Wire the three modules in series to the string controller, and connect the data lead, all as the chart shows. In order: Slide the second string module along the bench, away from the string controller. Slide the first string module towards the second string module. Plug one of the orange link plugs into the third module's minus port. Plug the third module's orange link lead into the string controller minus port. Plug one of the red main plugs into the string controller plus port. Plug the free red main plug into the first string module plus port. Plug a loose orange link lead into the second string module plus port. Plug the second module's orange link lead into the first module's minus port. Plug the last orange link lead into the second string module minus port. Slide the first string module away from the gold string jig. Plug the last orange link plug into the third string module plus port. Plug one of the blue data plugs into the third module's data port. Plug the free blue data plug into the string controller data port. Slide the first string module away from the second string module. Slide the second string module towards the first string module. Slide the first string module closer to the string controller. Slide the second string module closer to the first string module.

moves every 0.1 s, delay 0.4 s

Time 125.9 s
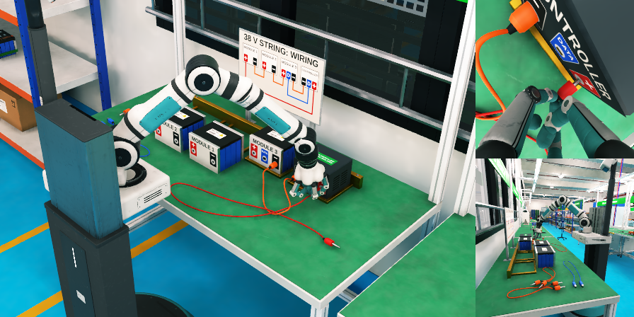C534 R568841710518597519571501429006t500494644i480507593m506515643r494509642l474492608e476719690

R510499510
R510499509t500509494m504493499
R510499509t500510493m503492498r507495496
hold
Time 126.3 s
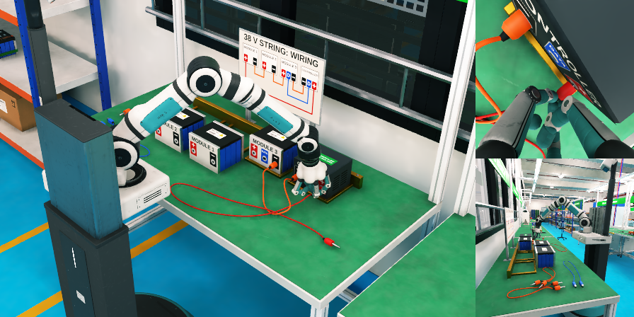C534 R570841712517597519571501429006t500495643i480507593m504516643r491508642l474492608e477720691

R509499508
hold
hold
R505499505
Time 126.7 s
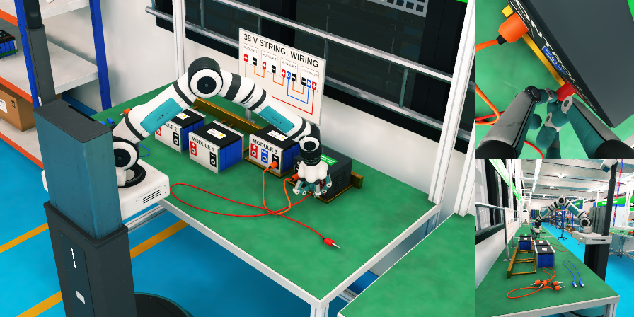C534 R571841713516597518571501429007t500494643i480507593m503516643r490507642l474492608e478722692

R501499501501500499500
R498499498
R496499496500500500500
R496499497
Rm501491497r506495496
Rt500508495m500491496
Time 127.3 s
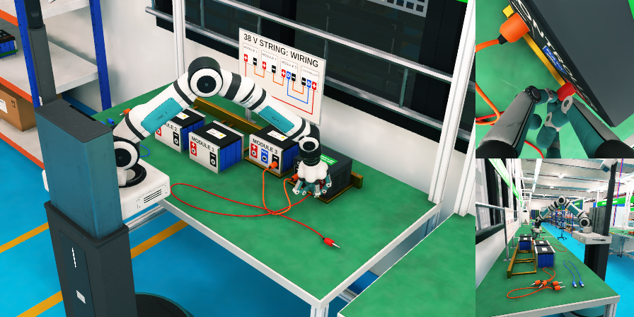C534 R571841712517597519571501430006t500495643i480507593m504516643r491507642l474492608e478721692

Rt500507495
Rt500493502m502503500r498503500
Rm503503500
Rt500493502m503503500
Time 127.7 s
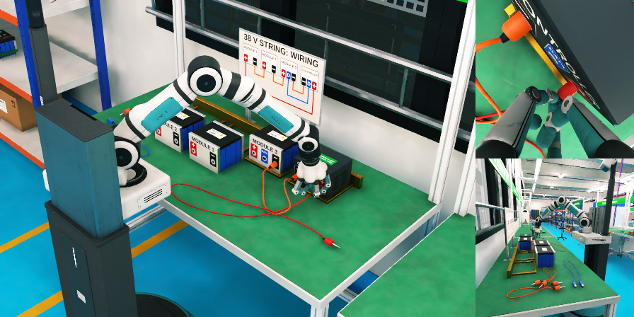C534 R570841712517597518571501429005t500496642i480507593m506516644r493508642l474492608e477720691

Rt500493501m503503500r498504500
Rt500493501m505503501r498504500
Rt500493501m507505503r497505501
Rt500493501m506503503r496507503
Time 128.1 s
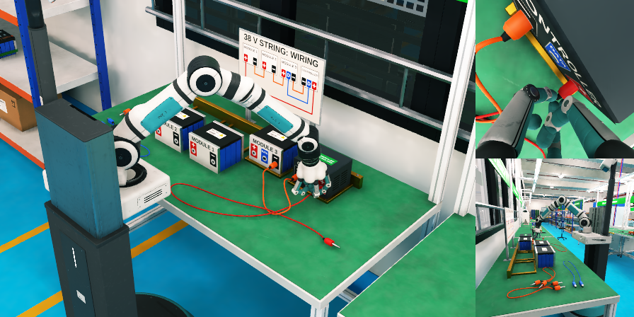C534 R570841711517597518571501429011t500491644i480507593m507517643r492509642l474492608e477720691

Rt500493501r495508504
Rt500493500
Rt500496499r497504502
Rt500499499
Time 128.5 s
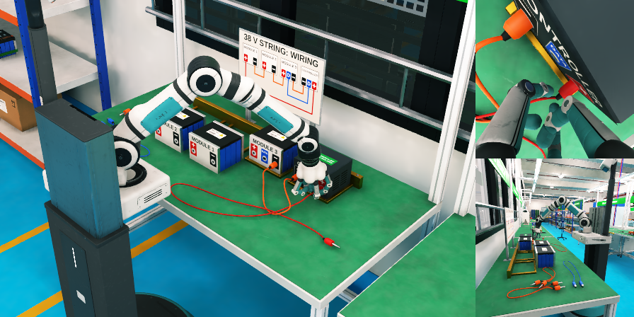C534 R570841711517597518571501430023t500483645i480507593m513521645r489514643l474492608e477720691

Rt500501499
hold
R498498499
R496491497
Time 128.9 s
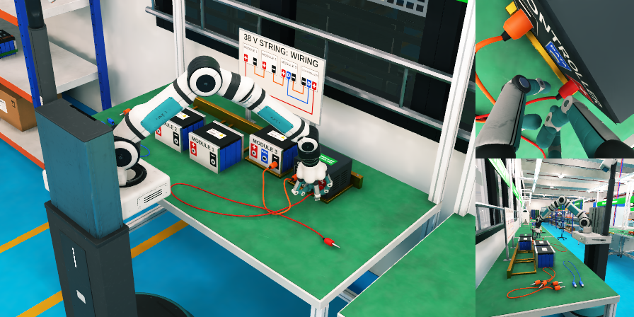C534 R570841711517597518571501430035t500476645i480507593m515522646r485521646l474492608e477720691

R494483494
R492475492
R490472491
R492475493
R494483495
R497491497
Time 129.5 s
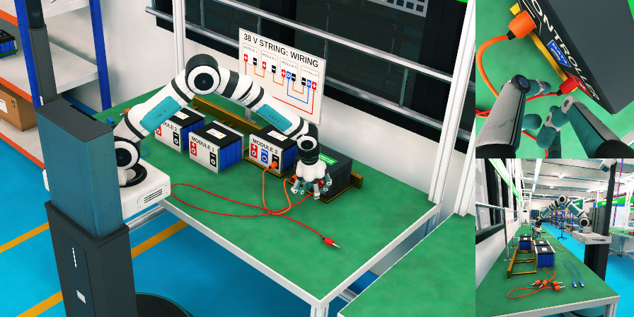C534 R569837710517597518571501430035t500477644i480507593m515522646r485521646l474492608e475718690

hold
hold
hold
hold
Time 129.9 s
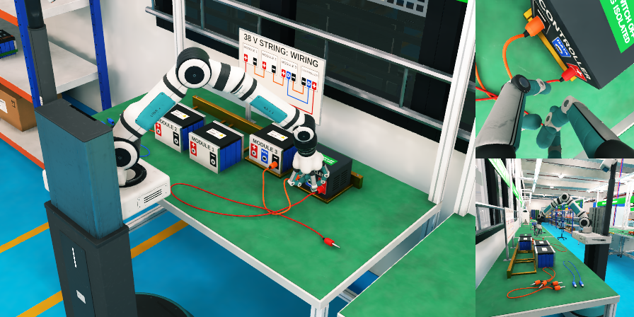C534 R565827707517597518571501430035t500477644i480507593m515522646r485521646l474492608e469712689

B495493500
B487483500
B480472500
B475465500
B474464500
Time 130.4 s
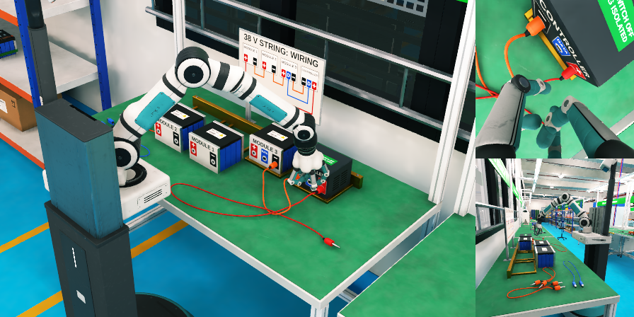C534 R565827707517597518571501430035t500477644i480507593m515522646r485521646l474492608e469712689

B477468500
B483477500
B492489500
hold
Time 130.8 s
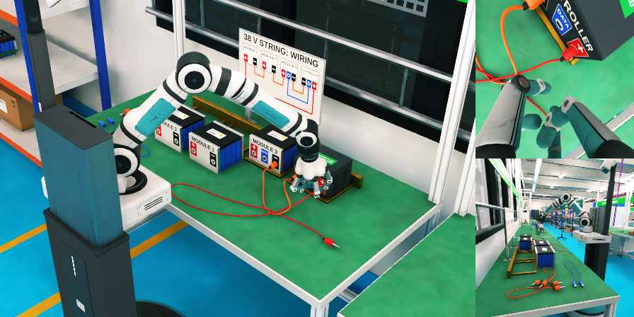C534 R567827694517597518571501429035t500477644i480507593m515522646r485521646l474492608e471711676

hold
hold
hold
hold
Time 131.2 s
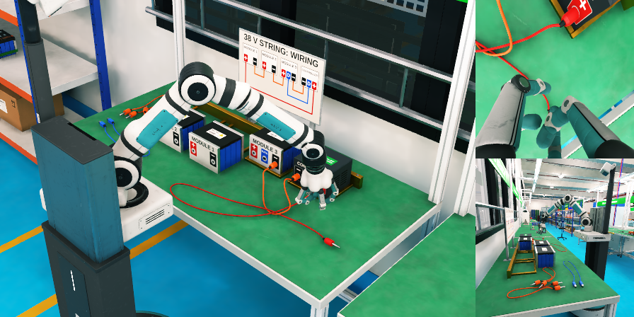C534 R570827680517597519571502430035t500477644i480507593m515522646r485521646l474492608e473712663

hold
hold
R499499497500506500500
R500499494499514500500
